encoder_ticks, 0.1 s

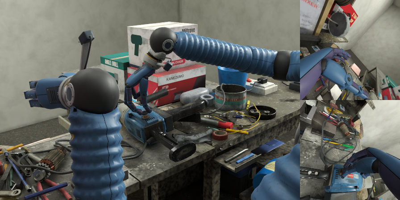R joints 83 20 -70 99 69 -79 18, 717 104 131, -5 -12 -99, 56 82 -13, 14, tips 15 25 144, 24 54 142, 7 56 143, -9 36 58. L joints 22 29 23 143 34 -85 102, 597 399 313, 78 -61 -17, -59 -80 15, 116, tips 15 27 139, 23 -111 142, 6 -111 142, -11 -111 137. Torso joints 275. Camera -88 666 510, 76 -56 -33, -60 -80 -4
2992,2281,1248,3169,2831,1154,2248,14,15,25,144,24,54,142,7,56,143,-9,36,58,2303,2382,2307,3675,2440,1083,3204,116,15,27,139,23,-111,142,6,-111,142,-11,-111,137,275

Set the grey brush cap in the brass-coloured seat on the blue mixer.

2989,2281,1247,3171,2828,1156,2249,0,15,34,144,23,52,141,6,50,140,-9,36,58,2302,2382,2307,3675,2440,1083,3204,116,15,27,139,23,-111,142,6,-111,142,-11,-111,137,275
